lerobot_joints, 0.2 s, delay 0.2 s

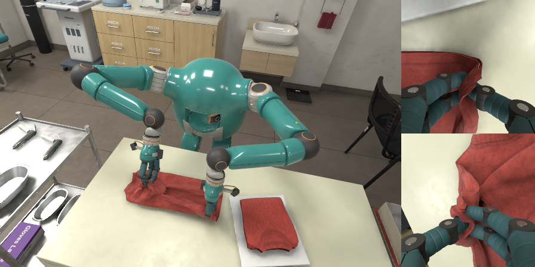R joints 137 66 -96 122 -102 73 99, 530 -117 850, 43 -1 -90, -89 18 -43, 0, tips 0 -7 142, 12 5 144, -12 6 144. L joints 112 59 -71 101 -96 87 67, 564 122 803, 16 -1 -99, 99 -2 16, 0, tips 0 5 142, 12 -7 144, -12 -7 145. Torso joints 318. Base. Camera 1024 156 1545, -75 -14 -64, -22 97 5
{"right_j1.pos": 136.8, "right_j2.pos": 66.2, "right_j3.pos": -96.4, "right_j4.pos": 122.3, "right_j5.pos": -102.3, "right_j6.pos": 72.9, "right_j7.pos": 99.0, "right_grip.pos": 0, "right_thumb_x.pos": 0.0, "right_thumb_y.pos": -6.9, "right_thumb_z.pos": 142.5, "right_index_x.pos": 11.5, "right_index_y.pos": 5.1, "right_index_z.pos": 143.5, "right_middle_x.pos": -11.5, "right_middle_y.pos": 5.7, "right_middle_z.pos": 143.6, "left_j1.pos": 112.4, "left_j2.pos": 58.7, "left_j3.pos": -70.9, "left_j4.pos": 100.8, "left_j5.pos": -96.0, "left_j6.pos": 87.2, "left_j7.pos": 66.6, "left_grip.pos": 0, "left_thumb_x.pos": 0.0, "left_thumb_y.pos": 4.6, "left_thumb_z.pos": 142.2, "left_index_x.pos": 11.5, "left_index_y.pos": -7.2, "left_index_z.pos": 144.3, "left_middle_x.pos": -11.5, "left_middle_y.pos": -7.4, "left_middle_z.pos": 144.6, "t1.pos": 318.1, "forward.pos": 0.0, "left.pos": 0.0, "turn_left.pos": 0.0}

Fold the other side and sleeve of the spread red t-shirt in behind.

{"right_j1.pos": 135.1, "right_j2.pos": 66.3, "right_j3.pos": -97.2, "right_j4.pos": 129.3, "right_j5.pos": -112.2, "right_j6.pos": 74.3, "right_j7.pos": 113.6, "right_grip.pos": 0, "right_thumb_x.pos": 0.0, "right_thumb_y.pos": 13.7, "right_thumb_z.pos": 130.2, "right_index_x.pos": 11.5, "right_index_y.pos": -9.4, "right_index_z.pos": 136.0, "right_middle_x.pos": -11.5, "right_middle_y.pos": -9.3, "right_middle_z.pos": 136.2, "left_j1.pos": 111.5, "left_j2.pos": 62.8, "left_j3.pos": -73.0, "left_j4.pos": 113.9, "left_j5.pos": -107.5, "left_j6.pos": 82.9, "left_j7.pos": 77.0, "left_grip.pos": 0, "left_thumb_x.pos": 0.0, "left_thumb_y.pos": -15.9, "left_thumb_z.pos": 129.3, "left_index_x.pos": 11.5, "left_index_y.pos": 9.5, "left_index_z.pos": 135.4, "left_middle_x.pos": -11.5, "left_middle_y.pos": 10.4, "left_middle_z.pos": 135.7, "t1.pos": 320.6, "forward.pos": 0.0, "left.pos": 0.0, "turn_left.pos": 0.0}
